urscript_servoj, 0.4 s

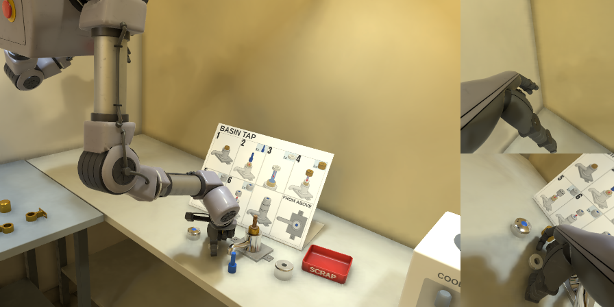R joints -17 11 89 42 -46 -55, 316 -275 -2, 0 0 -100, 79 61 0, 31, tips 15 14 109, 24 75 109, 5 44 69, -11 40 62, -27 39 55. L joints 10 33 118 6 -84 76, 536 447 426, 46 -18 -87, -52 -85 -10, 96, tips 15 12 123, 26 -105 124, 5 -106 125, -16 -106 122, -40 -102 103. Torso joints 617. Base. Camera -436 -921 671, 72 59 -36, 66 -75 8
servoj([-0.3004, 0.1972, 1.5570, 0.7410, -0.8013, -0.9529]) # right
rq_move(174) # right
set_thumb([0.015, 0.014, 0.109]) # right
set_index([0.024, 0.075, 0.109]) # right
set_middle([0.005, 0.044, 0.069]) # right
set_ring([-0.011, 0.040, 0.062]) # right
set_little([-0.027, 0.039, 0.055]) # right
servoj([0.1741, 0.5766, 2.0673, 0.0968, -1.4731, 1.3325]) # left
rq_move(0) # left
set_thumb([0.015, 0.012, 0.123]) # left
set_index([0.026, -0.105, 0.124]) # left
set_middle([0.005, -0.106, 0.125]) # left
set_ring([-0.016, -0.106, 0.122]) # left
set_little([-0.040, -0.102, 0.103]) # left
set_torso([0.617])
set_base([0.000, 0.000, 0.0000])

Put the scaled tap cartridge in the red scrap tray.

servoj([-0.3224, 0.2096, 1.6237, 0.7221, -0.8313, -0.9071]) # right
rq_move(188) # right
set_thumb([0.015, 0.019, 0.109]) # right
set_index([0.023, 0.072, 0.110]) # right
set_middle([0.005, 0.044, 0.073]) # right
set_ring([-0.011, 0.040, 0.065]) # right
set_little([-0.027, 0.038, 0.059]) # right
